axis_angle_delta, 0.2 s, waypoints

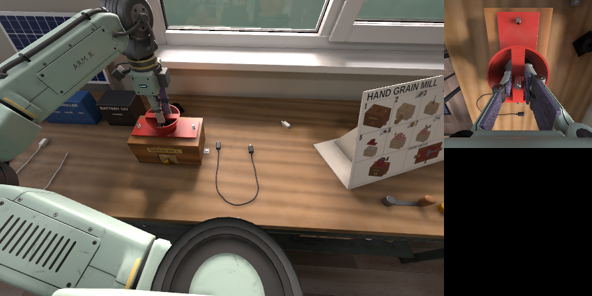R 629 205 977, -1 0 -100, 100 0 -1, 19. Base. Camera 231 4 1341, 61 4 -79, 6 -100 0

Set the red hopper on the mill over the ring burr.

gripper: 3.2
base: 0.0 0.0 0.0
